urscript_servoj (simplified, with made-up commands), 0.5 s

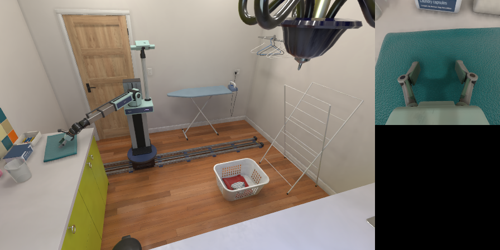R joints 48 83 134 135 144 40 47, 582 -709 949, 19 -77 -61, -97 -24 0, 79. Torso joints 687. Base. Camera 2193 62 1997, -82 24 -52, 27 96 1
servoj([0.8293, 1.4497, 0.134, 0.135, 2.5176, 0.7026, 0.8253])
rq_move(45)
set_torso([0.687])
set_base([0.000, 0.000, 0.0000])

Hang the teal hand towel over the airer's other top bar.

servoj([0.8295, 1.4281, 0.135, 0.136, 2.5054, 0.6860, 0.8425])
